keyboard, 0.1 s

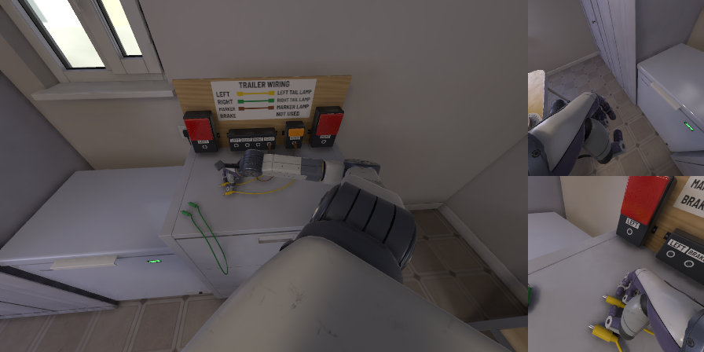R -158 550 483, -35 93 -15, -41 0 91, 9, tips 18 30 106, 18 64 108, 6 44 74, -10 40 66, -21 39 59. L -548 372 -103, 14 92 37, 99 -14 -3, 10, tips 17 -29 107, 17 -65 108, 7 -44 74, -10 -40 66, -21 -39 60. Base. Head -53 46. Camera 546, 0 72 70, 100 0 0

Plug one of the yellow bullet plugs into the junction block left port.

R> x7
